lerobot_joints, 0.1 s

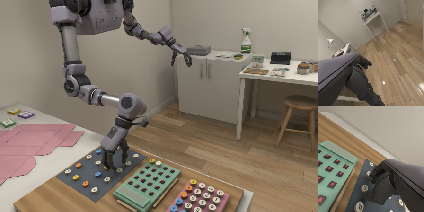R joints 2 14 82 -20 -97 109, 363 -480 62, 0 0 -100, -36 -93 0, 30, tips 15 24 124, 22 69 126, 5 69 125, -11 40 66, -27 38 59. L joints -40 50 136 13 -55 42, 325 366 202, 0 0 -100, -100 0 0, 96, tips 15 12 123, 26 -105 124, 5 -106 125, -16 -106 122, -40 -102 103. Torso joints 692. Base. Camera 800 -1012 588, -39 82 -42, 91 40 -8
{"right_j1.pos": 1.7, "right_j2.pos": 14.4, "right_j3.pos": 82.3, "right_j4.pos": -20.5, "right_j5.pos": -96.7, "right_j6.pos": 109.2, "right_grip.pos": 31, "right_thumb_x.pos": 14.9, "right_thumb_y.pos": 23.5, "right_thumb_z.pos": 124.5, "right_index_x.pos": 22.4, "right_index_y.pos": 68.5, "right_index_z.pos": 125.5, "right_middle_x.pos": 5.0, "right_middle_y.pos": 68.9, "right_middle_z.pos": 125.1, "right_ring_x.pos": -11.3, "right_ring_y.pos": 40.3, "right_ring_z.pos": 65.5, "right_little_x.pos": -27.1, "right_little_y.pos": 37.7, "right_little_z.pos": 59.1, "left_j1.pos": -39.6, "left_j2.pos": 50.0, "left_j3.pos": 135.5, "left_j4.pos": 12.5, "left_j5.pos": -54.9, "left_j6.pos": 41.9, "left_grip.pos": 100, "left_thumb_x.pos": 15.0, "left_thumb_y.pos": 12.0, "left_thumb_z.pos": 123.1, "left_index_x.pos": 25.9, "left_index_y.pos": -105.4, "left_index_z.pos": 124.4, "left_middle_x.pos": 5.0, "left_middle_y.pos": -106.2, "left_middle_z.pos": 125.3, "left_ring_x.pos": -16.1, "left_ring_y.pos": -106.3, "left_ring_z.pos": 121.7, "left_little_x.pos": -39.7, "left_little_y.pos": -102.0, "left_little_z.pos": 103.2, "t1.pos": 692.1, "forward.pos": 0.0, "left.pos": 0.0, "turn_left.pos": 0.0}

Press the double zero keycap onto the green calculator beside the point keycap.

{"right_j1.pos": 5.0, "right_j2.pos": 14.0, "right_j3.pos": 78.2, "right_j4.pos": -19.0, "right_j5.pos": -100.9, "right_j6.pos": 116.2, "right_grip.pos": 22, "right_thumb_x.pos": 15.3, "right_thumb_y.pos": 29.0, "right_thumb_z.pos": 123.5, "right_index_x.pos": 22.4, "right_index_y.pos": 65.7, "right_index_z.pos": 125.0, "right_middle_x.pos": 5.0, "right_middle_y.pos": 66.6, "right_middle_z.pos": 124.6, "right_ring_x.pos": -11.4, "right_ring_y.pos": 40.2, "right_ring_z.pos": 64.5, "right_little_x.pos": -27.2, "right_little_y.pos": 37.9, "right_little_z.pos": 58.7, "left_j1.pos": -39.6, "left_j2.pos": 50.1, "left_j3.pos": 135.5, "left_j4.pos": 12.6, "left_j5.pos": -54.9, "left_j6.pos": 42.0, "left_grip.pos": 100, "left_thumb_x.pos": 15.0, "left_thumb_y.pos": 11.9, "left_thumb_z.pos": 123.1, "left_index_x.pos": 25.9, "left_index_y.pos": -105.4, "left_index_z.pos": 124.4, "left_middle_x.pos": 5.0, "left_middle_y.pos": -106.2, "left_middle_z.pos": 125.3, "left_ring_x.pos": -16.1, "left_ring_y.pos": -106.3, "left_ring_z.pos": 121.7, "left_little_x.pos": -39.7, "left_little_y.pos": -102.0, "left_little_z.pos": 103.2, "t1.pos": 692.1, "forward.pos": -0.1, "left.pos": 0.0, "turn_left.pos": 0.0}
